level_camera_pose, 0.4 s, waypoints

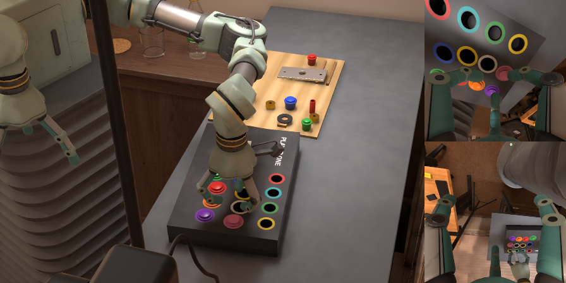R -366 748 941, 0 100 0, 67 0 74, 142, tips 0 -82 147, 71 41 147, -71 41 147. L 3 928 992, 0 100 0, 65 0 -76, 45, tips 0 31 134, 26 -15 133, -26 -15 132. Base. Camera 1022, -3 61 79, 100 5 0
R409687485500600500567500574142t500500500i500500500m500500500 L501732498500600500565500424045t500500500i500500500m500500500 B500500500

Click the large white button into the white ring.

R409687486500600500567500574142 L506726538500600500565500424047t500500499i501499500m499499500
